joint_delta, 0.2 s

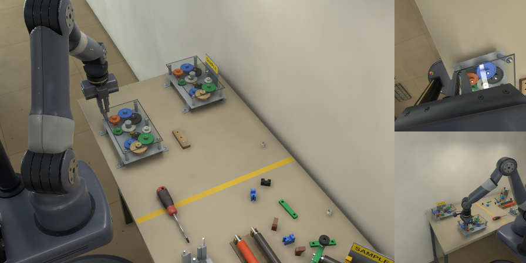R joints -59 40 94 0 47 -31, 283 368 909, 0 -1 -100, 100 -1 0, 8. Torso joints 534. Base. Camera 78 -800 1907, 31 65 -70, 90 -44 -1

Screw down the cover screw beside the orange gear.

R501501500504500766492 B500500500
